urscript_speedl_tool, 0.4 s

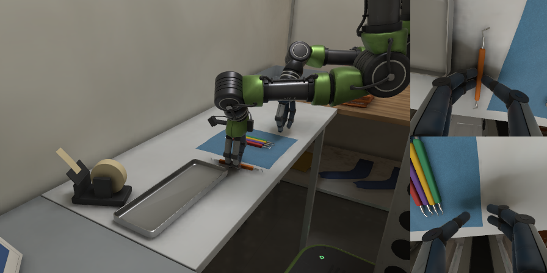R 269 427 1094, 1 100 0, 55 0 84, 30, tips 0 -24 146, 12 23 146, -12 23 146. L 92 454 875, 0 100 0, 45 0 90, 6, tips 0 13 144, 12 -10 146, -12 -10 146. Base. Camera 470, 0 39 92, 100 -1 0

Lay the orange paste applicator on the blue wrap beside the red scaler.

speedl(in_tool([0.000, 0.000, 0.000, 0.00, 0.00, 0.00]), a=5) # right
rq_move(196) # right
set_thumb([0.000, 0.000, 0.000]) # right
set_index([0.000, 0.000, 0.000]) # right
set_middle([0.000, 0.000, 0.000]) # right
speedl(in_tool([0.004, 0.008, -0.067, -0.05, 0.00, 0.02]), a=5) # left
rq_move(255) # left
set_thumb([0.000, 0.000, 0.000]) # left
set_index([0.000, 0.000, 0.000]) # left
set_middle([0.000, 0.000, 0.000]) # left
set_base([0.000, 0.000, 0.000])
